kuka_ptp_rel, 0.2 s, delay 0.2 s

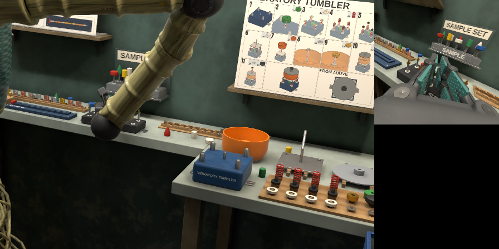R joints 102 28 22 132 -75 67 -33, 509 22 84, 39 92 -1, 92 -39 0, 9. Torso joints 715. Camera -31 -1448 520, 47 83 -30, 88 -47 8

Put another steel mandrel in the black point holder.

PTP_REL {A1 -0.28, A2 -0.09, A3 0.02, A4 -0.12, A5 -0.03, A6 0.11, A7 -0.12}
GRIP(0.0)
